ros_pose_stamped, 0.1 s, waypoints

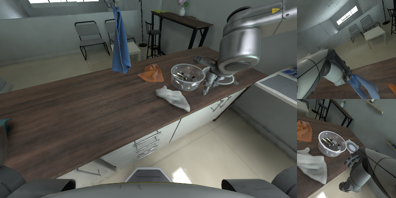R 482 -270 1063, 0 0 -100, 83 -56 0, 60, tips 12 13 134, 25 89 136, 7 89 136, -11 90 132. L 758 156 1323, 7 7 -99, -69 -71 -10, 0, tips 17 -40 134, 25 -51 135, 6 -52 136, -11 -51 132. Base. Head 0 49. Camera 134 -2 1378, 66 0 -75, 0 -100 0
right_pose: {position: {x: 0.4815, y: -0.2696, z: 1.0626}, orientation: {x: 0.882, y: 0.471, z: 0.000, w: 0.000}}
right_gripper: {position: 0.0596}
right_thumb: {thumb_x: 0.0124, thumb_y: 0.0131, thumb_z: 0.1342}
right_index: {index_x: 0.0253, index_y: 0.0887, index_z: 0.1357}
right_middle: {middle_x: 0.0066, middle_y: 0.0890, middle_z: 0.1356}
right_ring: {ring_x: -0.0113, ring_y: 0.0895, ring_z: 0.1317}
left_pose: {position: {x: 0.7579, y: 0.1559, z: 1.3226}, orientation: {x: -0.926, y: 0.375, z: -0.019, w: 0.047}}
left_gripper: {position: 0.0000}
left_thumb: {thumb_x: 0.0169, thumb_y: -0.0402, thumb_z: 0.1339}
left_index: {index_x: 0.0250, index_y: -0.0512, index_z: 0.1348}
left_middle: {middle_x: 0.0064, middle_y: -0.0521, middle_z: 0.1359}
left_ring: {ring_x: -0.0113, ring_y: -0.0510, ring_z: 0.1316}
base: {forward: 0.0000, left: 0.0000, turn_left: 0.000}
head: {pan: 0.001, tilt: 0.849}

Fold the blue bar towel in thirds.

right_pose: {position: {x: 0.4813, y: -0.2691, z: 1.0629}, orientation: {x: 0.881, y: 0.473, z: 0.000, w: 0.000}}
right_thumb: {thumb_x: 0.0127, thumb_y: 0.0137, thumb_z: 0.1342}
right_index: {index_x: 0.0252, index_y: 0.0882, index_z: 0.1357}
right_middle: {middle_x: 0.0066, middle_y: 0.0885, middle_z: 0.1356}
right_ring: {ring_x: -0.0113, ring_y: 0.0897, ring_z: 0.1317}
left_pose: {position: {x: 0.7577, y: 0.1567, z: 1.3229}, orientation: {x: -0.925, y: 0.376, z: -0.019, w: 0.047}}
left_thumb: {thumb_x: 0.0215, thumb_y: -0.0785, thumb_z: 0.1126}
left_index: {index_x: 0.0179, index_y: -0.0293, index_z: 0.1229}
left_middle: {middle_x: 0.0051, middle_y: -0.0384, middle_z: 0.1280}
left_ring: {ring_x: -0.0113, ring_y: -0.0517, ring_z: 0.1315}
base: {forward: -0.0001, left: 0.0000, turn_left: 0.000}
head: {pan: 0.014, tilt: 0.841}
